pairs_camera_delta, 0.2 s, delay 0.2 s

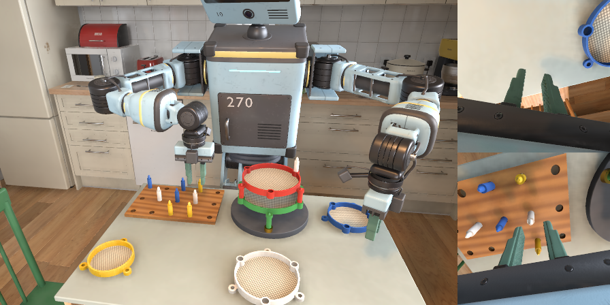R -101 85 947, 0 91 41, 99 5 -12, 30. L 344 187 729, 1 91 42, 62 -33 71, 26. Base. Camera 673, 0 -91 -41

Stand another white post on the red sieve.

R: position x=-6 y=+12 z=+5 rotation rx=-0.1 ry=+0.0 rz=+0.1 | L: position x=+0 y=+0 z=+0 | base forward=+0 left=+0 turn_left=+0.0
